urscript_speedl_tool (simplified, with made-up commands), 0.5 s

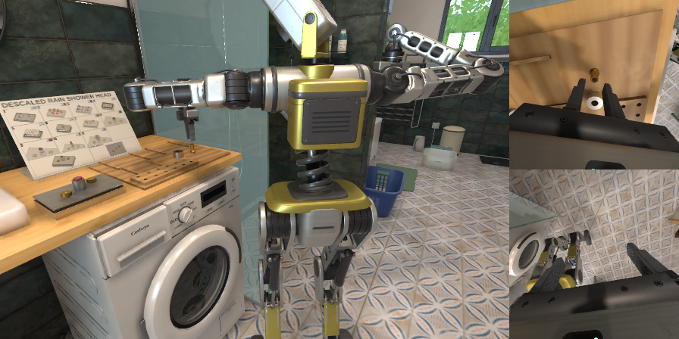R 484 127 1018, 0 100 0, 100 0 6, 110. L -281 290 1117, 0 100 0, 55 0 -84, 31. Base. Camera 1257, -1 37 93, 100 2 0

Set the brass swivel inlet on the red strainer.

right: speedl(in_tool([0.000, 0.000, 0.000, 0.00, 0.00, 0.00]), a=5)
right: rq_move(0)
left: speedl(in_tool([0.005, 0.000, 0.022, 0.00, 0.00, 0.00]), a=5)
left: rq_move(183)
set_base([0.000, 0.000, 0.000])
